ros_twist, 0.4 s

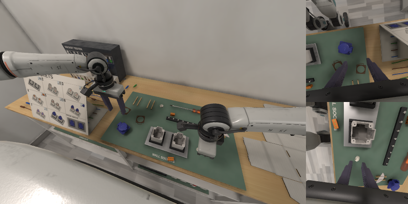R 363 -137 72, 11 -23 -97, 99 -5 13, 32. L 406 310 115, 0 0 -100, -1 100 0, 68. Base. Camera 146 24 542, 64 21 -74, 31 -95 0

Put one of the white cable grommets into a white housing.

right_twist: {linear: {x: 0.013, y: 0.001, z: -0.032}, angular: {x: 0.55, y: 0.15, z: -1.01}}
right_gripper: {position: 0.032}
left_twist: {linear: {x: 0.000, y: 0.000, z: 0.000}, angular: {x: 0.00, y: 0.00, z: 0.00}}
left_gripper: {position: 0.068}
cmd_vel: {linear: {x: 0.000, y: 0.000}, angular: {z: 0.000}}
